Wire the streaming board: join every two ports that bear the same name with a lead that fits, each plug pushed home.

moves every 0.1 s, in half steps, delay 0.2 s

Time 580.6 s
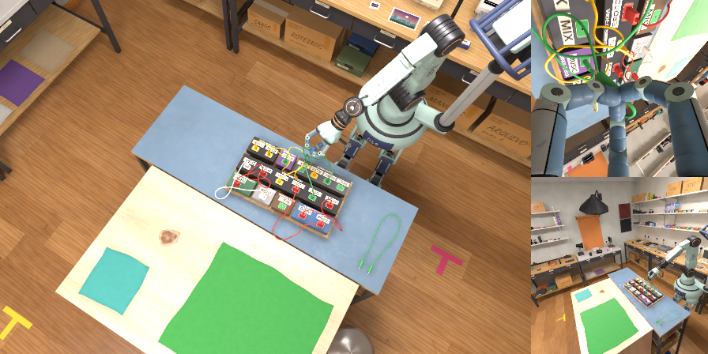C567 R550855426441574467440433457000t500493631i508502635m492502635e645752477

R501506494495536509500
R501504494494536512500
R503504495494534512500
R503504495495530509500
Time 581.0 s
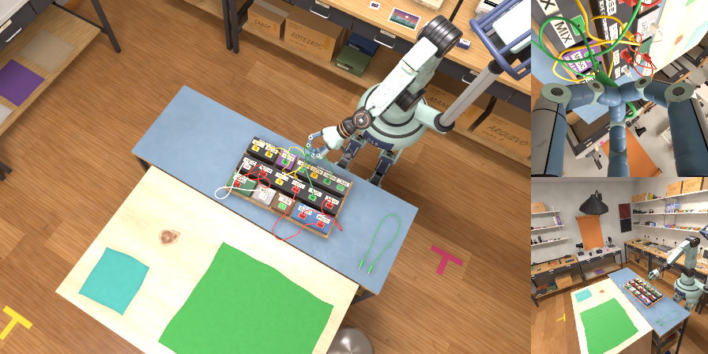C567 R550856425430569481435428477000t500493631i508502635m492502635e643752476

R502502496496522508500
R500502497498512507500
R500500500500504503500
hold
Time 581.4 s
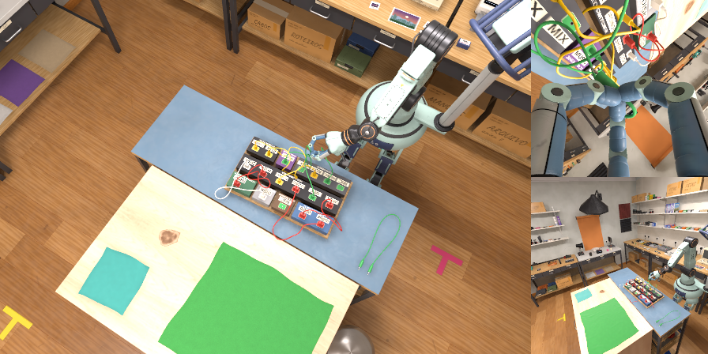C567 R551856425423563493437423493000t500493631i508502635m492502635e639753472

R500500500
R499496498
R500474497497502505500
R502448496493502511500
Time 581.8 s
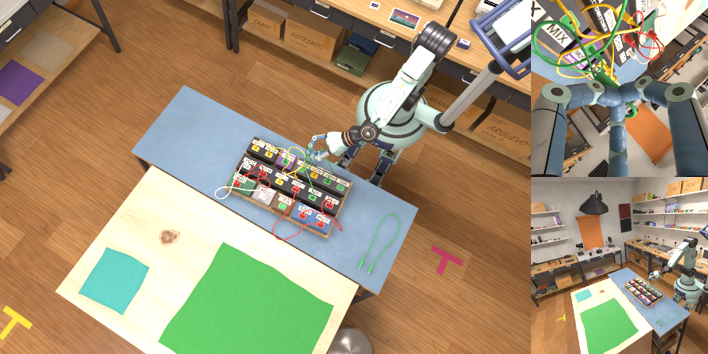C567 R551856425422563494438422493000t500494631i508502635m492502635e639753471

R507424489491500515500
R512408480490500516500
R522410463490498516500
R531422445491494512500
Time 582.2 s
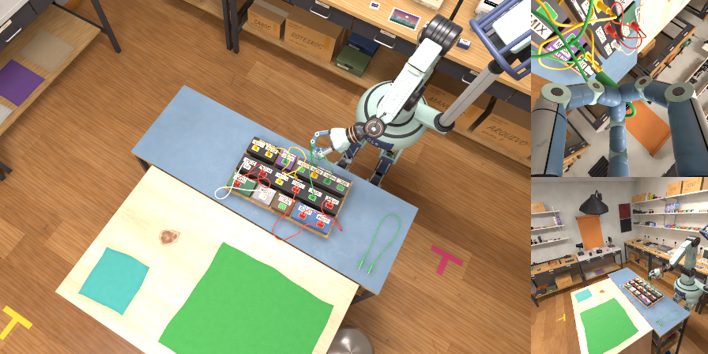C567 R552844423418556491444417498000t500494631i508502635m492502635e643752477

R536440429493490508500
R541454417494488505500
R545466411497486502500
R545472411498486501500
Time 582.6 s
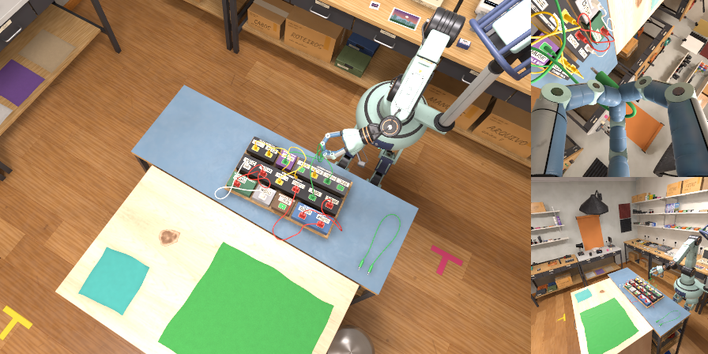C567 R557829413414549485450413501000t500494631i508502635m492502635e647751485

R547480410500486500500m532484462
R549486411502488499500
R550494408503490498500
R550500408503492498500
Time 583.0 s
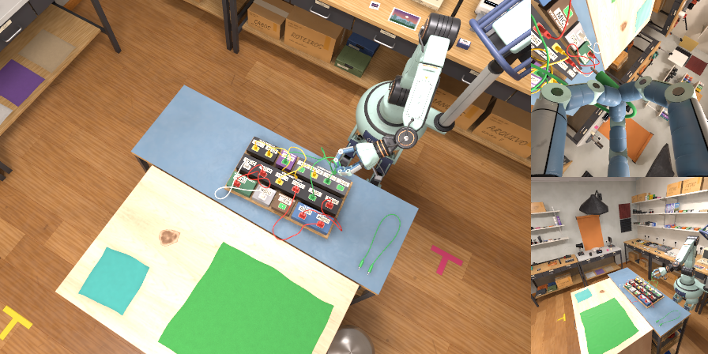C567 R569822391416549476451413496000t500494631i508502635m492502635e643752480

R551506407505492496500
R552510408506492498500
R552514411506494498500
R552516411505496496500
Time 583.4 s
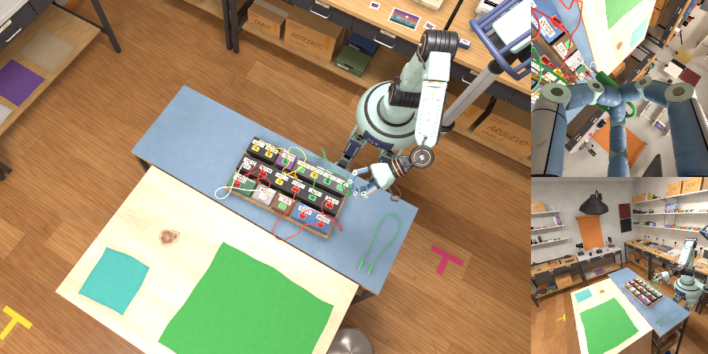C567 R580822371419551473449414491000t500494631i508502635m492502635e640754467

R553518412506496495500
R555518414506498495500
R559520416505498496500
R560522418505498496500
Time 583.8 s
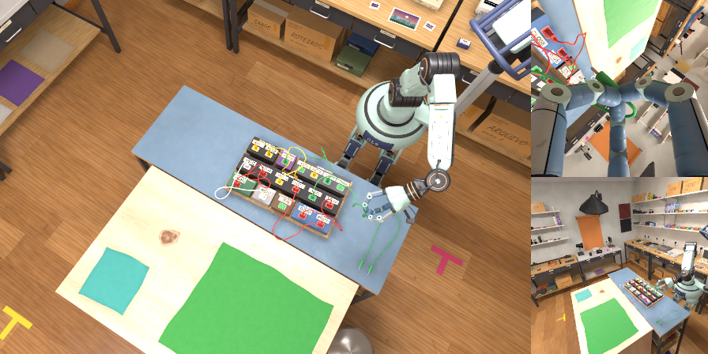C567 R591826352421555474447417485000t500494631i508502635m492502635e641759450

R564524419505498496500
R564528422503498495500
R566530425502498493500
R564530429502500493500
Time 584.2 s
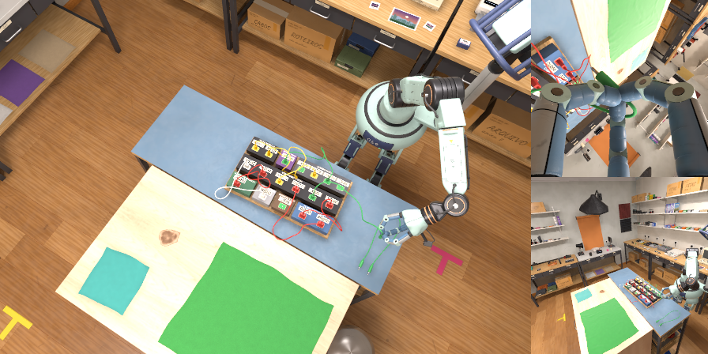C567 R605831334423559476444419481000t500494631i508502635m492502635e645768433

R552528444502500496500
R538522460500500497500
R518510481
R506502495
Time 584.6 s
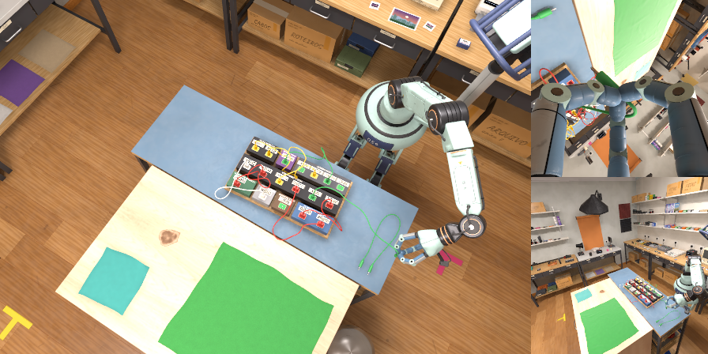C567 R617837320425563478441422480000t500494631i508502635m492502635e651781419

R500500500500498500500
R500500500
hold
hold
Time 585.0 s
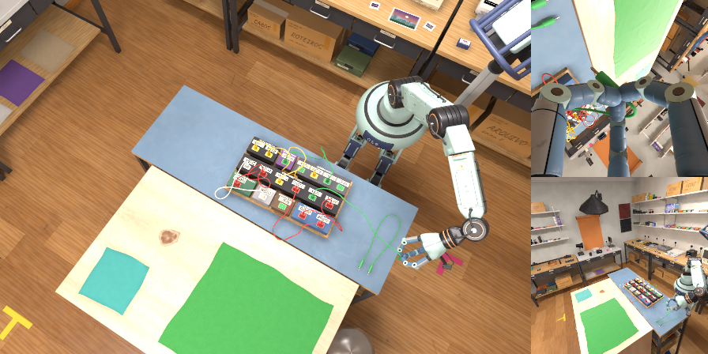C567 R619838319426563477440422480000t500494631i508502635m492502635e653783417

R480498516500508497500
R457498533499516496500
R439498548499524496500
R427498560499530496500
R423500568499534496500
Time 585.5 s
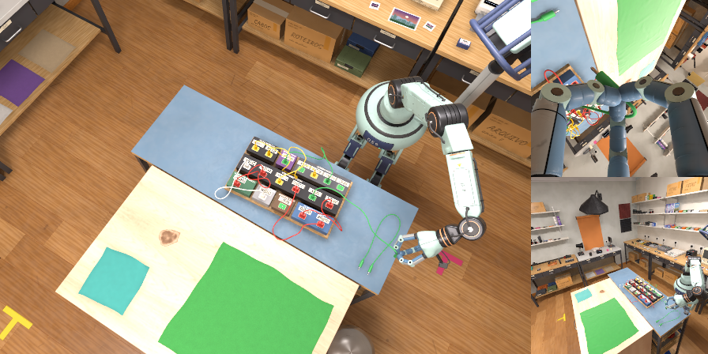C567 R615838322426564481438423483000t500494631i508502635m492502635e651782418

R425498569499534496500
R427498570499534496500
R427496572498536497500
R431498574498536497500
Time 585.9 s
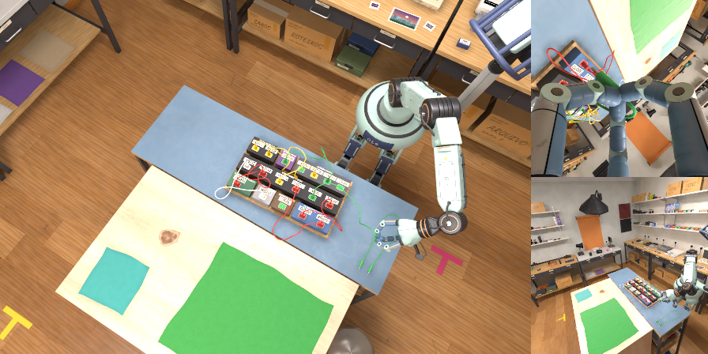C567 R599838336425567498433425499000t500494631i508502635m492502635e644778422

R435494576498536497500
R439496578499536498500
R440494580499536498500
R442496578499536498500
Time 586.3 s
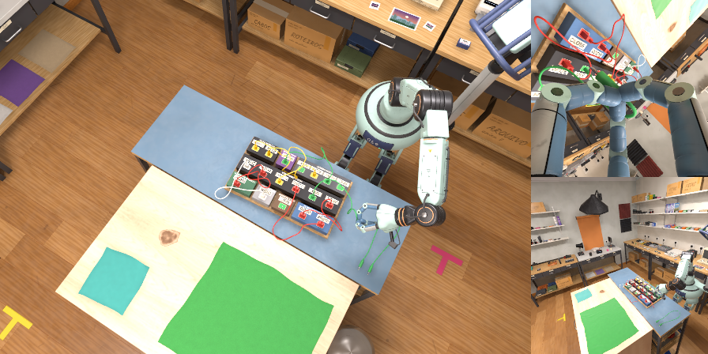C567 R584837353429569516434427518000t500494631i508502635m492502635e637774427

R442496581500536500500
R446498580500536500500
R450500579500536500500
R454504581500536500500
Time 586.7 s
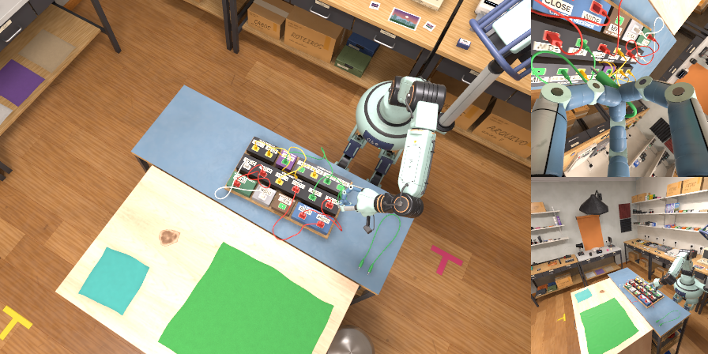C567 R571837371436570533440428536000t500494631i508502635m492502635e631772432

R456508583503536500500
R457510582503536500500
R458512579503536500500
R458514573503536500500
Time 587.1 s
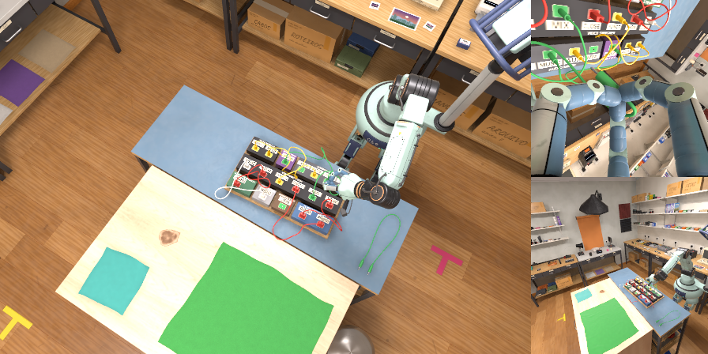C567 R561837389447570549452428551000t500494631i508502635m492502635e626770436

R460518572504536502500
R460526569506536501500
R461536566507536499500
R461548561507534499500
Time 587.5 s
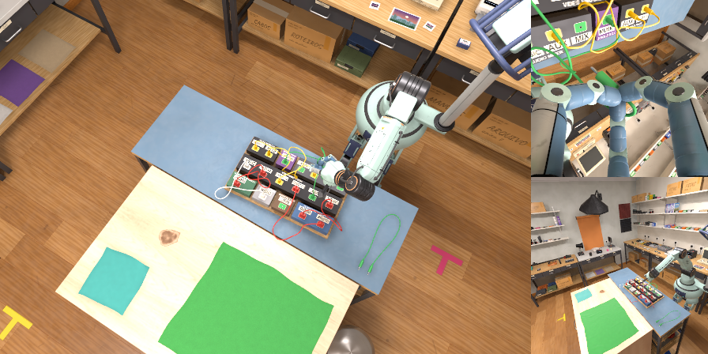C567 R554840404460569561465428559000t500494631i508502635m492502635e619771437

R463554557509532498500
R470550546509526498500
R477538533507520499500
R491520517
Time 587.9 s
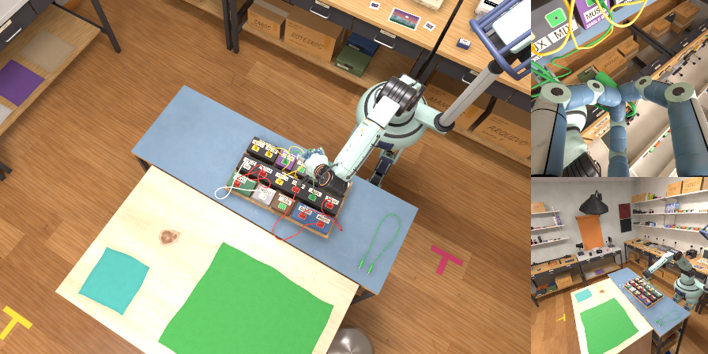C567 R545850420480565573483424563000t500494631i508502635m492502635e609778435

R498506504500502500500
hold
R500500500500500500500
R500502500
